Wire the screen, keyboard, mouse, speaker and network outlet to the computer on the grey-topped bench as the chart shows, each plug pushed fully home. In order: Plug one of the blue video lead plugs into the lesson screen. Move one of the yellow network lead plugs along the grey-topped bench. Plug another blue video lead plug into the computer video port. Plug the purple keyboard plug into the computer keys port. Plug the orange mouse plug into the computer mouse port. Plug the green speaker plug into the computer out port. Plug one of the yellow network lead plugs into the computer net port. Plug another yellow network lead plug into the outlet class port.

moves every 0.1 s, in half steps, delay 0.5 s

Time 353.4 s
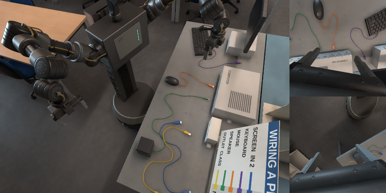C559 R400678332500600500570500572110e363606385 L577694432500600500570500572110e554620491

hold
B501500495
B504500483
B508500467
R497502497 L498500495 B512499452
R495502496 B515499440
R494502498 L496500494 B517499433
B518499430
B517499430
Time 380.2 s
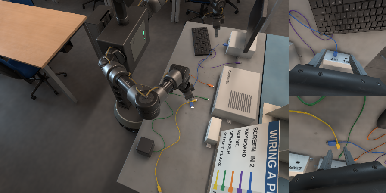C559 R547741385533594508477500597035e486665334 L611724509522597491538500593075e562649566

hold
hold
hold
R508510501501500498496
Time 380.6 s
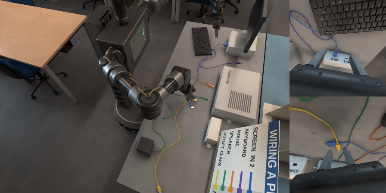C559 R548744386533594508477500597035e487666335 L611724509523597491538500593075e562649566

R516522504501500498490
R523534508
R527538507
R524536506
R516530504
R512520503
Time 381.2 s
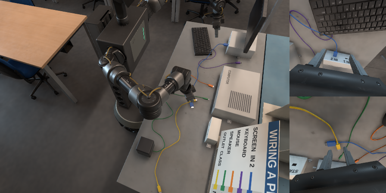C559 R549746386534594508478500597034e488667335 L611724509523597491538500593075e562649566

R507516503
hold
hold
hold
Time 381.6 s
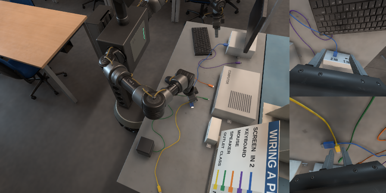C559 R554753387534594508477500597025e492673337 L611724509523597491538500593075e562649566

R500500500500500500475
hold
hold
hold
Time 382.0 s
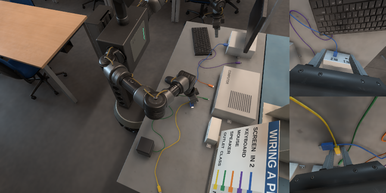C559 R555755388534594508477500597025e493674338 L611724509523597491538500593075e562649566

hold
hold
hold
hold
R498480495
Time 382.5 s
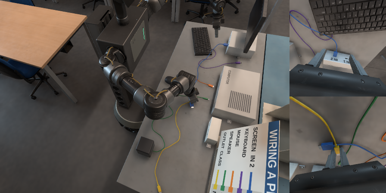C559 R555755388534594508477500597014e493674338 L611724509523597491538500593075e562649566

R497462486
R493456465500504500500
R488464441500506500500
R485480418500510500500e450484465
R485494409500512500500
R485504409500512500500
R487510414500512500500
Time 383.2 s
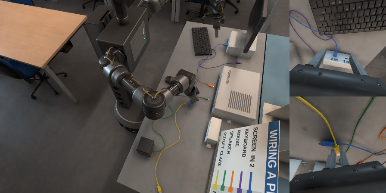C559 R555749384534594508478500598014e490671336 L611724509523597491538500593075e562649566

R490522433
R491532455497504501500
R493534475
R497530488500500500515
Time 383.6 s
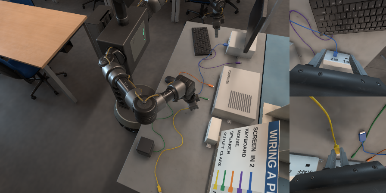C559 R551747367534594505486500599014e479670329 L611724509523597491538500593075e562649566

R500518496
hold
hold
hold
